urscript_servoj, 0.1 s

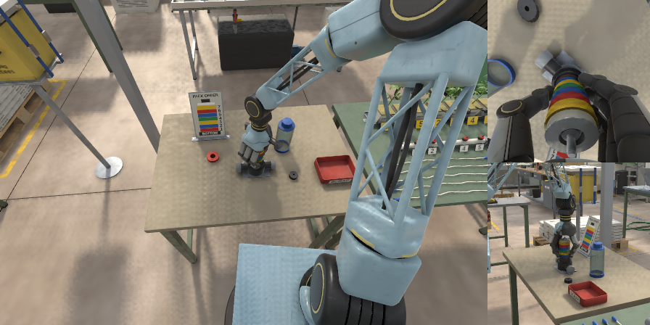R joints 10 33 37 122 -32 36 -91, 562 195 96, -2 1 -100, -77 64 2, 51, tips 0 -37 176, 30 25 177, 0 38 178, -30 25 177. Torso joints 487. Camera 13 209 828, 58 4 -82, 7 -100 0
servoj([0.1674, 0.5789, 0.6437, 2.1214, -0.5617, 0.6327, -1.5814])
rq_move(170)
set_thumb([0.000, -0.037, 0.176])
set_index([0.030, 0.025, 0.177])
set_middle([0.000, 0.038, 0.178])
set_ring([-0.030, 0.025, 0.177])
set_torso([0.487])

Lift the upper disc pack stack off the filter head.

servoj([0.1679, 0.5739, 0.6447, 2.1236, -0.5566, 0.6337, -1.5758])
rq_move(195)
set_thumb([0.000, -0.021, 0.171])
set_index([0.030, 0.022, 0.176])
set_middle([0.000, 0.024, 0.176])
set_ring([-0.030, 0.022, 0.176])
